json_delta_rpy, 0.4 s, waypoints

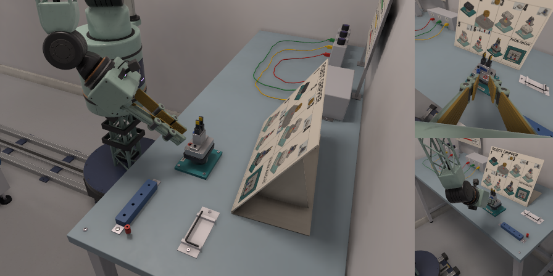R 575 -433 107, 66 29 -69, 39 -92 0, 30. Camera 928 -1038 629, -31 73 -61, 91 41 2

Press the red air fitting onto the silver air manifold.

{"arm": {"position": {"x": 7.6, "y": -41.1, "z": 2.0}, "rotation": {"roll": -0.9, "pitch": 1.5, "yaw": 23.3}}}
